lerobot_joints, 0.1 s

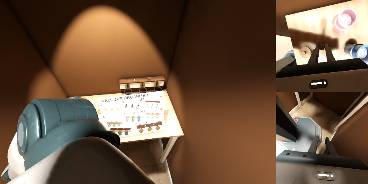R joints -25 41 -39 101 -131 28 -63, 187 -175 702, 18 56 -81, 98 -17 10, 30. L joints -37 24 45 106 26 -97 111, 80 668 851, -22 17 -96, 61 80 0, 25. Torso joints 924. Base. Head 48 46. Camera 104 61 1651, 46 52 -72, 75 -66 0
{"right_j1.pos": -24.7, "right_j2.pos": 40.8, "right_j3.pos": -39.1, "right_j4.pos": 101.3, "right_j5.pos": -131.4, "right_j6.pos": 27.8, "right_j7.pos": -63.5, "right_grip.pos": 24, "left_j1.pos": -37.0, "left_j2.pos": 23.6, "left_j3.pos": 45.3, "left_j4.pos": 106.2, "left_j5.pos": 25.7, "left_j6.pos": -96.5, "left_j7.pos": 110.9, "left_grip.pos": 20, "t1.pos": 924.4, "forward.pos": 0.0, "left.pos": 0.0, "turn_left.pos": 0.0, "pan.pos": 48.3, "tilt.pos": 45.9}

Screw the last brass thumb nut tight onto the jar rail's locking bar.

{"right_j1.pos": -24.8, "right_j2.pos": 40.8, "right_j3.pos": -39.1, "right_j4.pos": 101.4, "right_j5.pos": -131.5, "right_j6.pos": 27.9, "right_j7.pos": -63.4, "right_grip.pos": 24, "left_j1.pos": -38.7, "left_j2.pos": 28.5, "left_j3.pos": 45.0, "left_j4.pos": 113.0, "left_j5.pos": 29.8, "left_j6.pos": -100.6, "left_j7.pos": 106.8, "left_grip.pos": 17, "t1.pos": 924.0, "forward.pos": 0.0, "left.pos": 0.1, "turn_left.pos": 0.0, "pan.pos": 48.3, "tilt.pos": 46.0}
